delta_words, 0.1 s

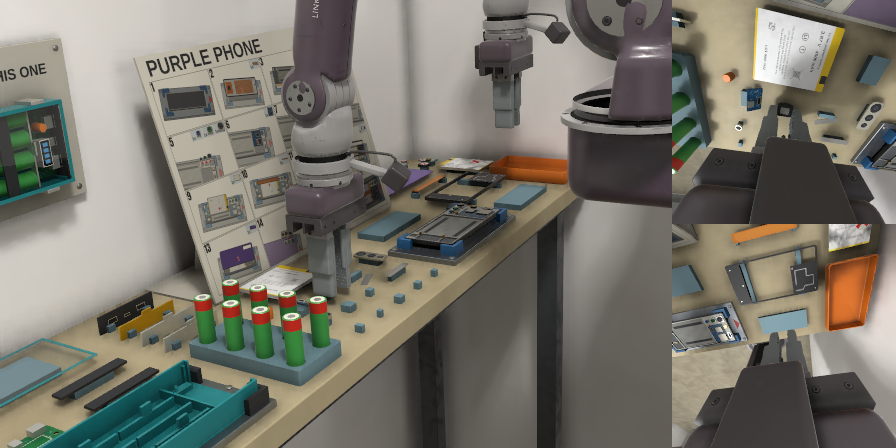R 246 267 1289, 0 100 0, 56 0 83, 12. L -32 370 924, -1 100 0, 55 0 84, 20. Base. Camera 394, -2 31 95, 100 7 0

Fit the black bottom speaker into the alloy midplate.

R right 0 L up 4 close 8 B500500500
